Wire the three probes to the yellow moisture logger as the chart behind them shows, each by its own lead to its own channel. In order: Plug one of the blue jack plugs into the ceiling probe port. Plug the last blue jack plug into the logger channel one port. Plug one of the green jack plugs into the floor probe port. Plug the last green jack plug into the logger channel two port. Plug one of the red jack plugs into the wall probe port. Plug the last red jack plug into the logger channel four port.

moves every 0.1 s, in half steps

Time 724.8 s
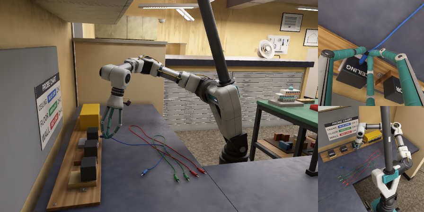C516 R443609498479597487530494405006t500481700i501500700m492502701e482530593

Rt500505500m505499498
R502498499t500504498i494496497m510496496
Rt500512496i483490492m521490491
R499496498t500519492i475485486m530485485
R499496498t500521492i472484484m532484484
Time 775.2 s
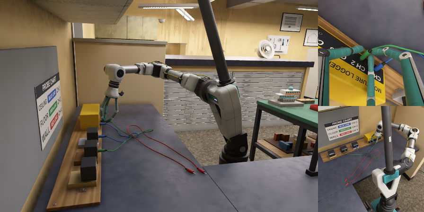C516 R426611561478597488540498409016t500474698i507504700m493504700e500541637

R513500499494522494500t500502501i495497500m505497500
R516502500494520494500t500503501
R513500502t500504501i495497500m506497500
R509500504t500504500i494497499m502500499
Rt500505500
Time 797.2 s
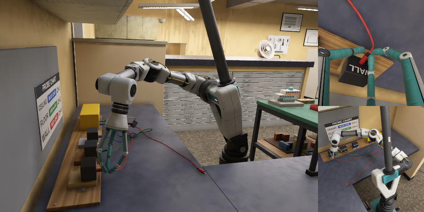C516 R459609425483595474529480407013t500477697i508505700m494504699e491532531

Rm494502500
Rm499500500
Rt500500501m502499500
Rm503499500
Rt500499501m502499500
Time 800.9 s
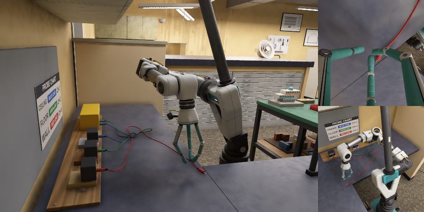C516 R537608447513598486589495545016t500476700i508505699m492505699e488531536

R560520517499466503500
R558522518501474502500
R541516512501486502500
R521506504
hold
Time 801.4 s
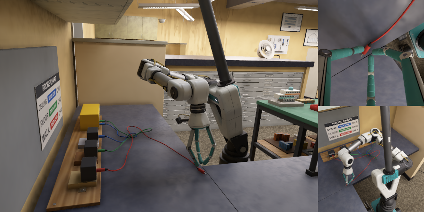C516 R548612450513598488579497561016t500476700i508505699m492505699e490532533

hold
R500514500
R498530501
R498540501500498500500
R500536500
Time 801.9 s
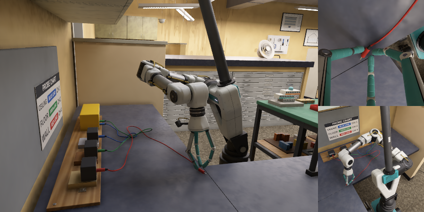C516 R547617450513598488579497561016t500476700i508505699m492505699e489534533

R502522499
hold
hold
R502504499t500502500i499499500m502499500
Rt500504500i497498500m504498500
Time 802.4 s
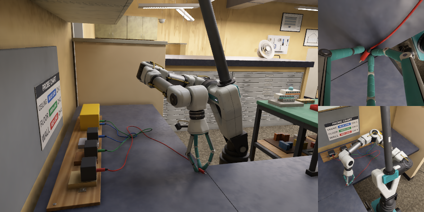C516 R547619450513598488579497561013t500476699i506504699m493504699e489535532

Rm504498500
R503506501t500504500i497498501m504498500
Rt500504501i497498501
R503508501
Rt500501500i499500500
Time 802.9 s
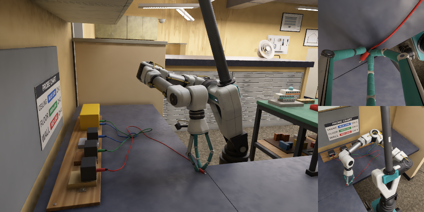C516 R547618450513598488579497561008t500480700i504502700m494503701e489535532

Rt500509496i488493494m515492493
Rt500519493i476486487m527486486
Rt500525490i469482482m534481480
hold
R502502499t500523492m533482481
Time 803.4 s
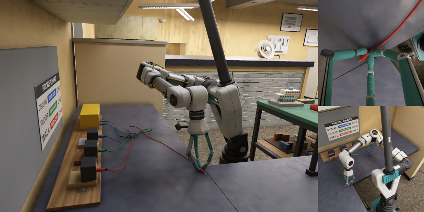C516 R547619450513598488579497561003t500483697i502501698m495501699e489535532

R502482499
R497460504500502500500
R481440524500506500500t500519494i474485486m530484484
R462438551500512500500t500514496i479488490m524487488
R442454576500520500500
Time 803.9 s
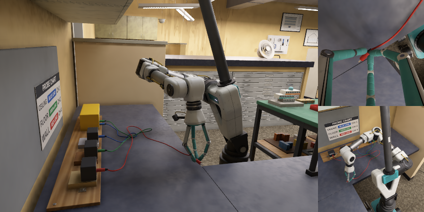C516 R543610456513598487582497558004t500483698i503501698m495501700e488531538

R431472591500528500500t500515495i479488489
R426486598502534499500
R426492598502536499500
R426494598502538499500
R425494596503538501500
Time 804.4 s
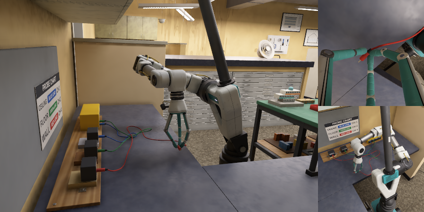C516 R526607478509598484594497534004t500483698i503501698m495501700e481529566

R425492596503538501500
R425492596503538501500e507498631
R427492595500538500500
R427492595500538500500
R427494595503538501500
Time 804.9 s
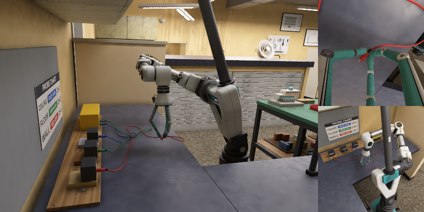C516 R510606498505598481600496507004t500483698i503501698m495501700e483529597

R424494595503538501500
R426492594503538501500
R425492596503538501500e545514610
R427492595503538501500
R427492595501538502500
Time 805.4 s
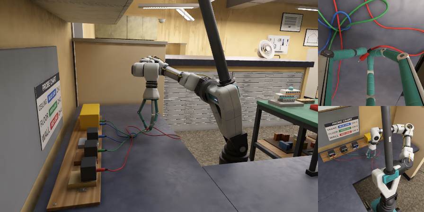C516 R493604520499598482597497478004t500483698i503501698m495501700e492532622

R426494594500538500500
R424492595500538500500
R426492594503538501500
R427492595503538501500e549520564
R427492595503538501500e548518558
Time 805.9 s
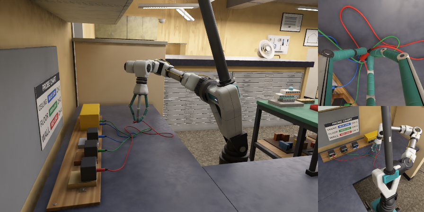C516 R476603542494598483586496450004t500483698i503501698m495501700e504538640

R425492596501538502500e548520553
R426490594501538502500e542516543
R426490594501538502500
R426492594503538501500
R424494595503538501500
